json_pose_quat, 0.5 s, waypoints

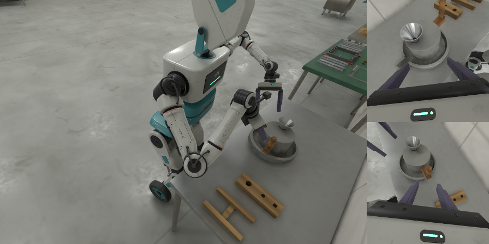R 431 -26 997, 40 44 -81, 75 -67 0, 60. L 408 309 903, 40 -47 -79, -76 -64 0, 128. Base. Camera 435 -739 1599, -36 62 -69, 82 57 8
{"right": {"position": [0.431, -0.026, 0.997], "rotation": [0.126, -0.867, -0.389, -0.285], "gripper": 0.060}, "left": {"position": [0.408, 0.309, 0.903], "rotation": [0.138, 0.858, -0.398, 0.294], "gripper": 0.128}, "base": [0.000, 0.000, 0.000]}

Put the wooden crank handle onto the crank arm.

{"right": {"position": [0.424, -0.033, 1.004], "rotation": [0.125, -0.867, -0.391, -0.283]}, "left": {"position": [0.409, 0.309, 0.903], "rotation": [0.138, 0.857, -0.400, 0.294]}}
